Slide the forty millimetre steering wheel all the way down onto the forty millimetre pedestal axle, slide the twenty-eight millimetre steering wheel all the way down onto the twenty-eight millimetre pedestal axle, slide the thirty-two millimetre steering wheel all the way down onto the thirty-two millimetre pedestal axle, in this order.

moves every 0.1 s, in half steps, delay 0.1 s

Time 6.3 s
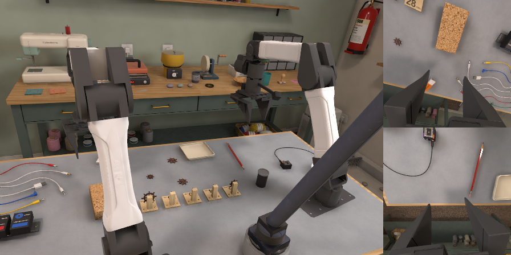C527 R570610482500600498412499452075 L442612410501600500413501451075

hold
L506500500506500505500
L514500502513500515496
L535500494522502523500
L560494487531504531494
L584490479541508535500
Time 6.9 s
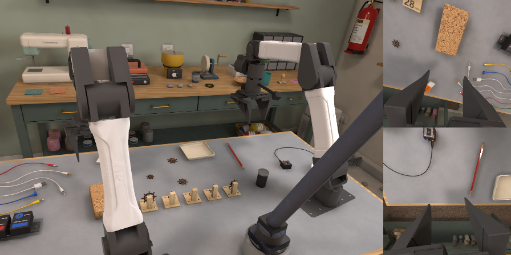C527 R570610482500600498412499452075 L443613409500600500412500452075

L599496472547508535500
L612502461551506530500
L616506457551504525495
L611508458552504518500
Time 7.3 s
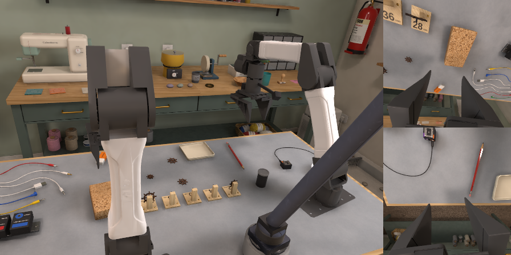C527 R570610482500600498412499452075 L458613402488598515409496458069

L602508463549504512500
L584508471543502507500
L564510480534502504500
L542512490524500503500
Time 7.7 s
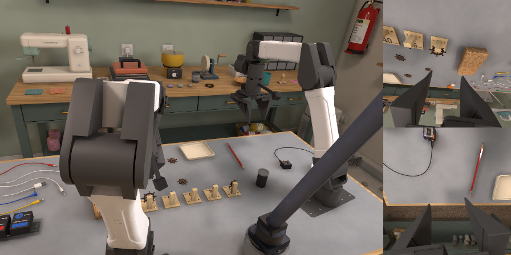C527 R570610482500600498412499452075 L478615392484591539406498467064

L521514498
L506512503509496502500
hold
hold
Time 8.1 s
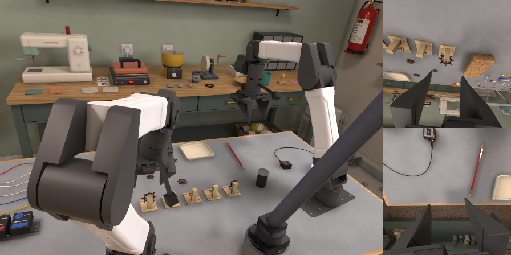C527 R570610482500600498412499452075 L484616389485587547405500469064

L499502504
hold
L505510507506500497500
L511520515509504490497
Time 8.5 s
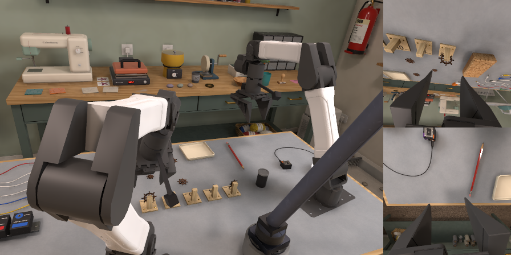C527 R570610482500600498412499452075 L484616390484587547405500468064

L512538516509506487500
L512556516508506485496
L509560511505506488500
L505556507504504493496
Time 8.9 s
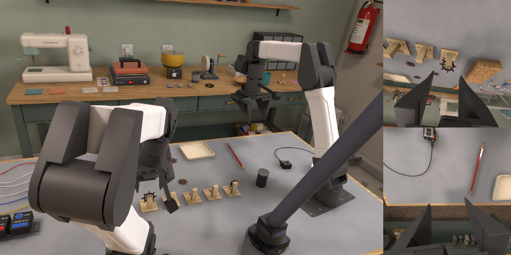C527 R570610482500600498412499452075 L485622390488587549405504469057

L504546504501504496500
L503534503500502497500
L500524503
L500516503500502500500
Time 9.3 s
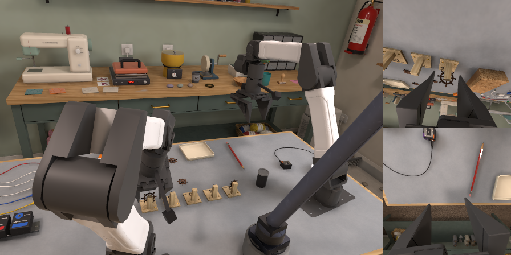C527 R570610482500600498412499452075 L485628390490587548405506470053

hold
hold
L500508500
L500508500500502500487
hold
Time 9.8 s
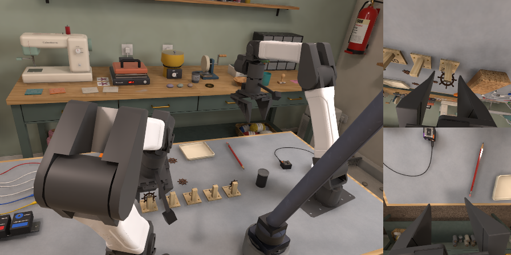C527 R570610482500600498412499452075 L485629390490587549405506470053

hold
hold
L501508499499502499495
hold
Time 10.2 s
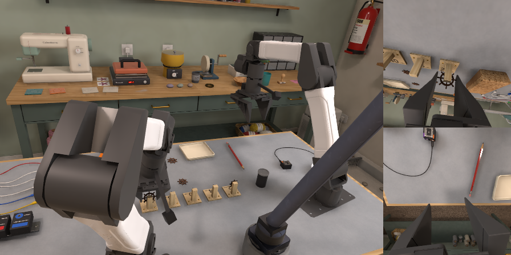C527 R570610482500600498412499452075 L485629390490587549405506470040

L501508499499502499495
L496506504501500501500
L488504513503498506500
L484498526509496508500
L485488540515496508500
L485486546516496506500
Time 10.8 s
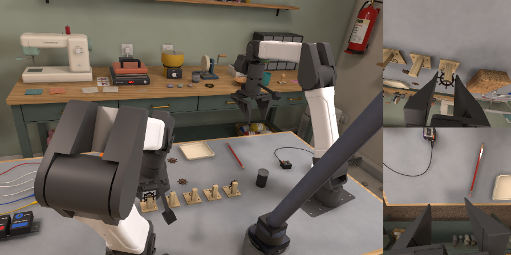C527 R570610482500600498412499452075 L485629391490587549405506470039

L485486543514496505500
L487488537510496504500
hold
hold
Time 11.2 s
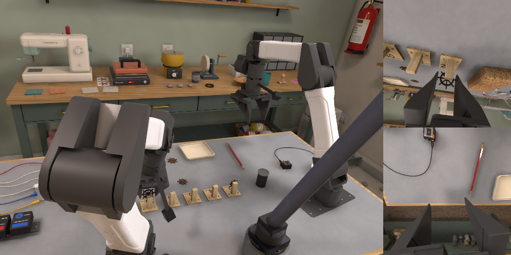C527 R570610482500600498412499452075 L483629394487585552405505469039

hold
L495486520
L510488525500498497500
L527490533491496492500
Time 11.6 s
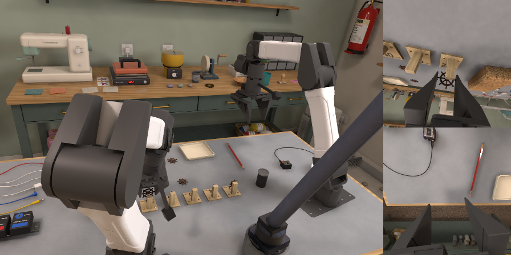C527 R570610482500600498412499452075 L483629395487584552405505468039

L554490544491492495500
L580490549494488497500
L610496546497490500500
L621500540499490501500
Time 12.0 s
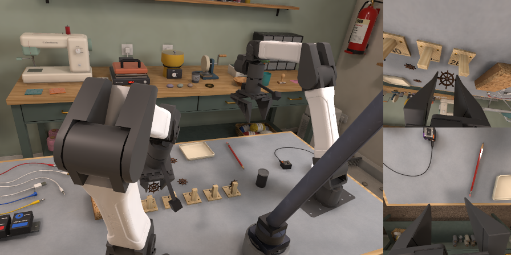C527 R570610482500600498412499452075 L489628401489586549405506468039

L616502533500490503500
L599502523500492503500
L561504502500494503500
L526506480499494504500
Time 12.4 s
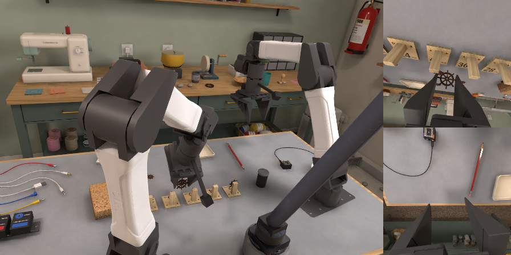C527 R570610482500600498412499452075 L508629406490587548405505470039

L502506474
L492506476497496506500
hold
hold
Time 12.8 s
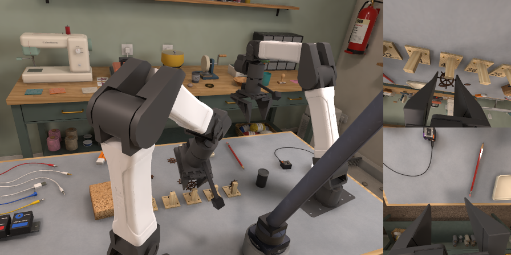C527 R570610482500600498412499452075 L513629405489587549405505470039

L492500488
hold
L495498490
L507496493497500497500
L515494492494502495500
L511492488494500497500
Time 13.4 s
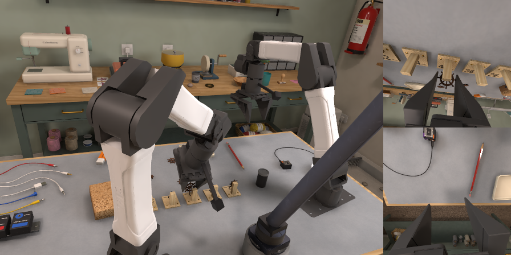C527 R570610482500600498412499452075 L512630404488587547405504469039

L502492486497500500500
hold
L500492492
hold
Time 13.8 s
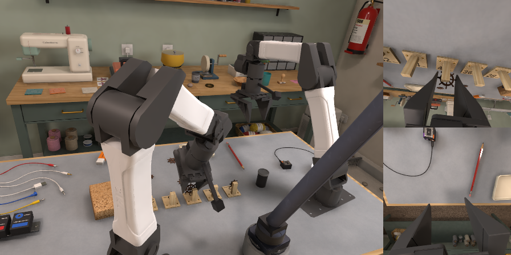C527 R570610482500600498412499452075 L513630402488588545405503469039

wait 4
L504492504499502499500
L508492510497502497500
L506492505499500499500
L504492498501500501500
L502496491
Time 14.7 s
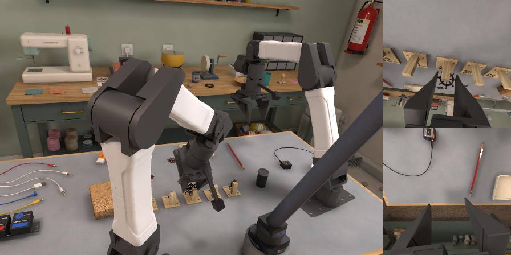C527 R570610482500600498412499452075 L513630402488588545405503469039

hold
L498498490500498503500
hold
L495498493
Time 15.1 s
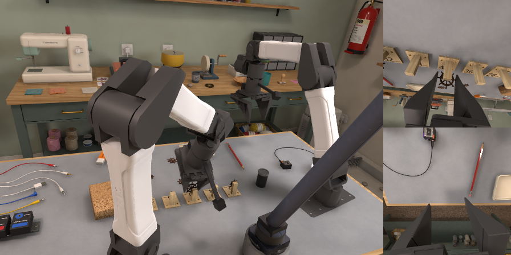C527 R570610482500600498412499452075 L513629402489588546405503470039

hold
hold
L506498500501500499500
L514498505503502494500
L516498506502502491500
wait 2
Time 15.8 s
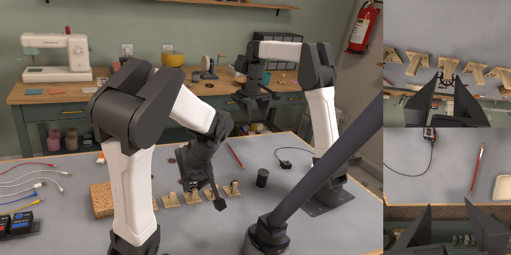C527 R570610482500600498412499452075 L514629402489588546405504469039

hold
hold
L509498502
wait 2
L500498506503502503500
L492496509505502507500
hold
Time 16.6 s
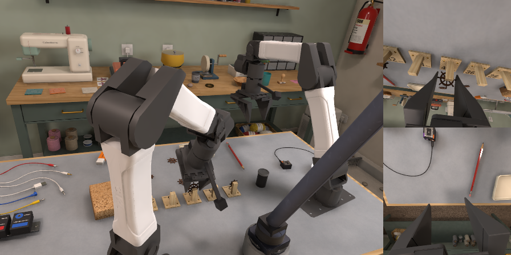C527 R570610482500600498412499452075 L515629402490588546405505470039

L490496508505502507500
hold
hold
hold
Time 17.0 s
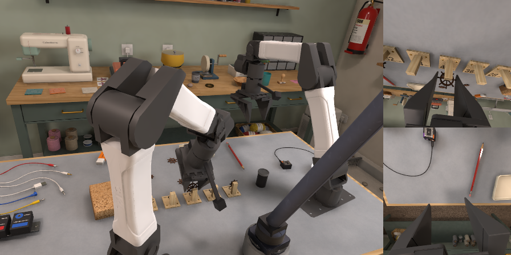C527 R570610482500600498412499452075 L514629402489588546405503470039

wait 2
L500496497501498501500
L500494492500496500500
L501494487
L499494483499494499500
L499498477499496501500
L496502472497496503500
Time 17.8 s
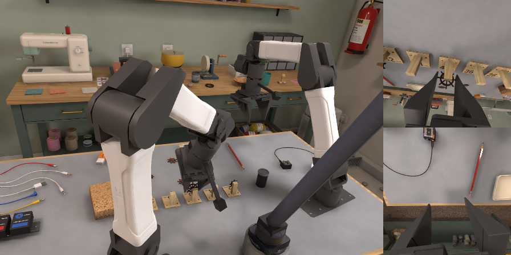C527 R570610482500600498412499452075 L514629402489588546405503470039

L494506465
L494508462
L493508466
L489508474496500504500
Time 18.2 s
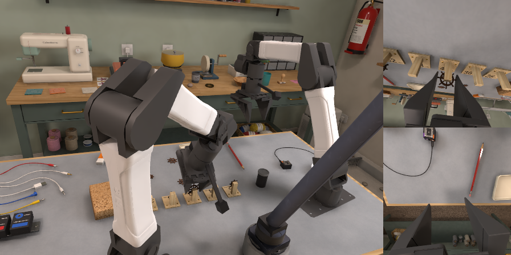C527 R570610482500600498412499452075 L515629400488588546405504469039

L489508476
hold
hold
L491506478494500503514
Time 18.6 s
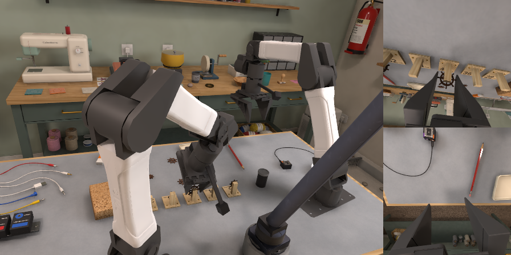C527 R570610482500600498412499452075 L515629399488587547405504468039

L491502481
L491478483496498504500
L497450494
L511424502500496500500
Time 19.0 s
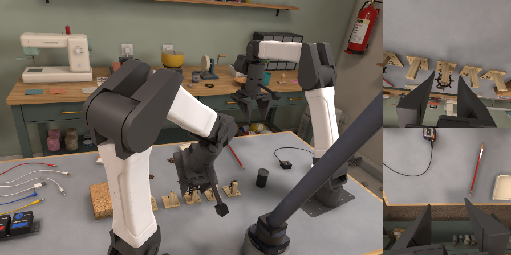C527 R570610482500600498412499452075 L514630398487588545405502468053

L530410514501494499496
L571426527500494497500
L608458533497494497496
L627494533489496498500
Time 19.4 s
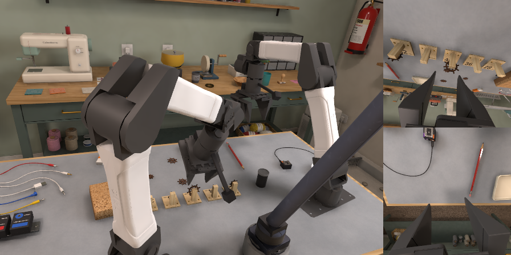C527 R570610482500600498412499452075 L517621400488588546405504468049

L630518527486498498500
L607522519487498499500
L586518516491498498500
L556520507
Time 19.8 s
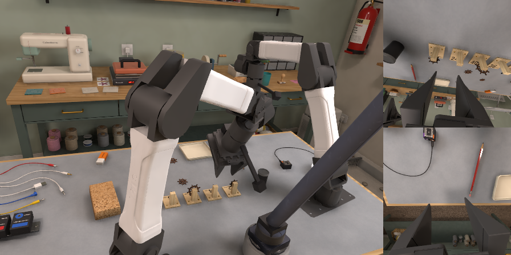C527 R570610482500600498412499452075 L538618407491589544405505469045

L530526500
L513524495494498500500
hold
hold
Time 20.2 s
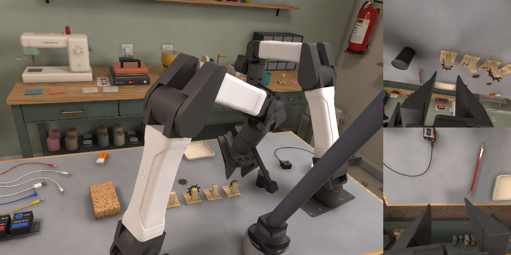C527 R570610482500600498412499452075 L544620408491590543405506468045

hold
L507526507497502497500
L509540514498502496497
L508554515
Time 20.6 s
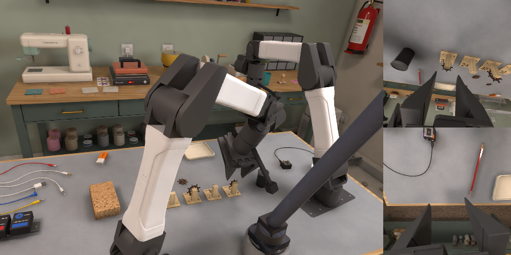C527 R570610482500600498412499452075 L544621408491590543405506468044

L502564510496504499500
L494560503494502503500
L494546500
L496532499
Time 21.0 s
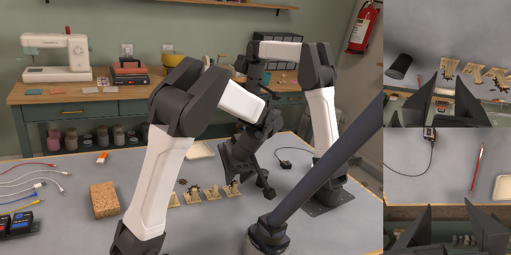C527 R570610482500600498412499452075 L544626409492590542405506468042

L497522500
L497518500
hold
hold
L497514500496502502485
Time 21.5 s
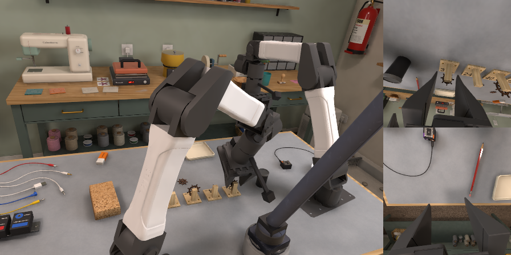C527 R570610482500600498412499452075 L544628409492590542405506468042

hold
hold
hold
L500514500497500500495
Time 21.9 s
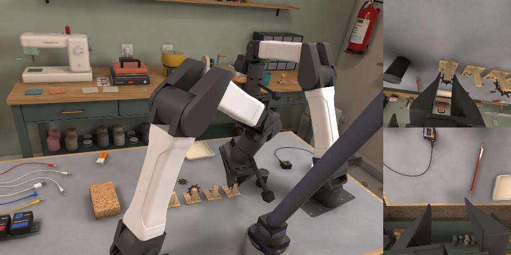C527 R570610482500600498412499452075 L544629409491590542405505469028

hold
L500510508500500500500
L500504524506498503500
L499500534509496502500
L498500541511496502500
L494498546513496504500
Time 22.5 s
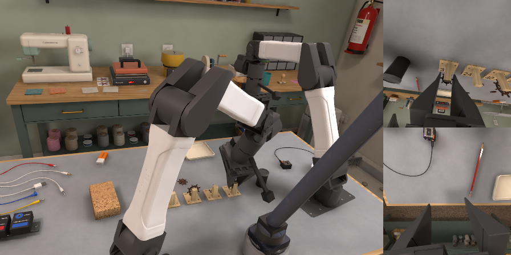C527 R570610482500600498412499452075 L544629409491590542405505469027

L494498546511496502500
L496500540
hold
hold
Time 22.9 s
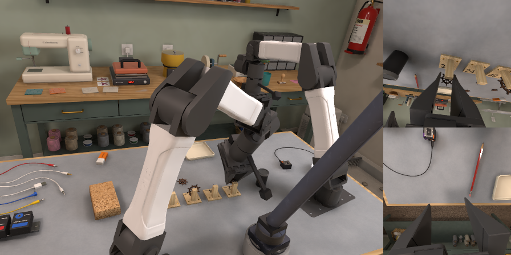C527 R570610482500600498412499452075 L542628413489589545406505467027

hold
hold
L490490520501506496500
L474484520500512492500
L445482512
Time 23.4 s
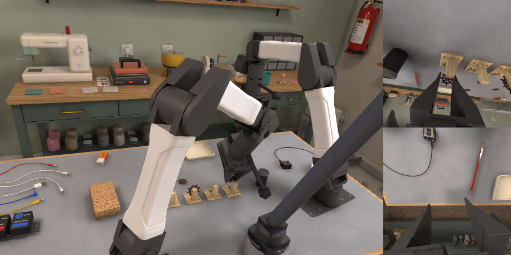C527 R570610482500600498412499452075 L542628415489588545406505467027

L416484497502512491500
L393486472503512494500
L379490460504512496500
L373494455504514498500
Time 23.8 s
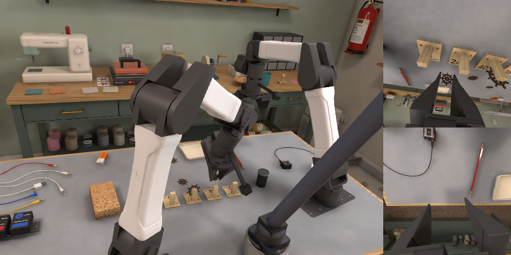C527 R570610482500600498412499452075 L528628414492589544405507469027

L372498456
L371500455504516498500
L369500456
L369498462504514501500
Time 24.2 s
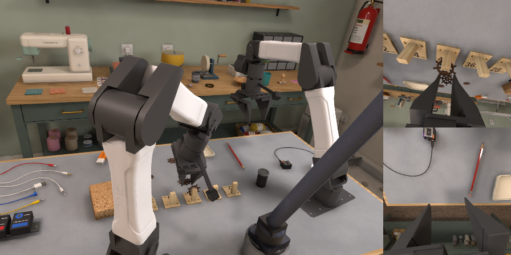C527 R570610482500600498412499452075 L507628406492589545405506470027

L375498464504512501500
L397498465504510501500
L422502464504508498500
L456506459500504500500
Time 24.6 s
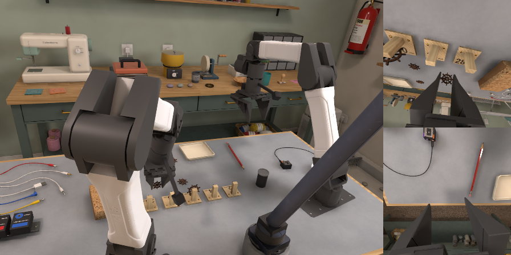C527 R570610482500600498412499452075 L487627401490588546405506468027

L481512458496502502500
L498512466
hold
hold
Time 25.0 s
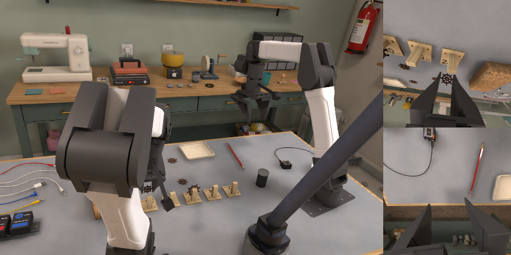C527 R570610482500600498412499452075 L483628397490588546405506468027

L502506483
hold
hold
L501504482495500506500
L502504477496500510500
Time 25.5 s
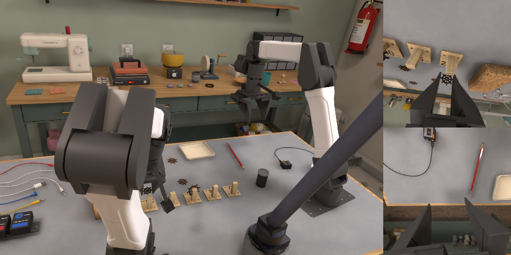C527 R570610482500600498412499452075 L483628396490588546405505469027

L502504477495502512500
L500504479
hold
L496506483
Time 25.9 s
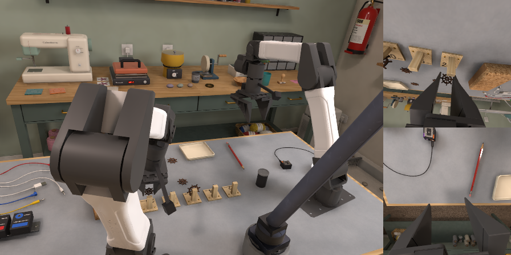C527 R570610482500600498412499452075 L484628395488588545404502471027

L497506486
hold
L498506487497500503500
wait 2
L495510485493498507500
L495514482491498510500
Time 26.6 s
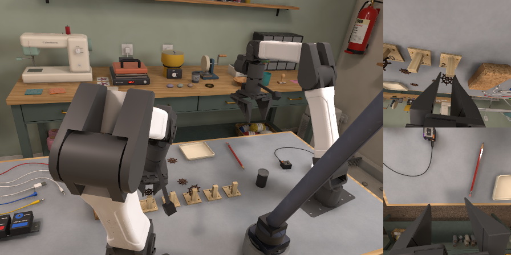C527 R570610482500600498412499452075 L484628394487588545404501471027

L495516479489498512500
L496516480
hold
L494512486
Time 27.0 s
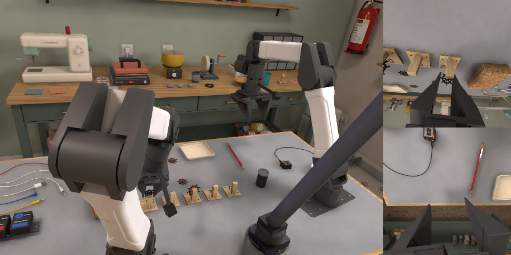C527 R570610482500600498412499452075 L484629393484589543404497471027

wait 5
L498510487493500502500
hold
hold
hold
hold
L497510489
hold
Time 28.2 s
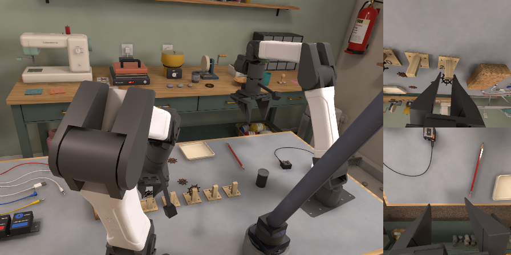C527 R570610482500600498412499452075 L484629393483589542405496470027

hold
L498510487493500502500
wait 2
L498508487493498502500
L498506487
L497506486494496503500
L497506486495496506500
L497506486495496509500
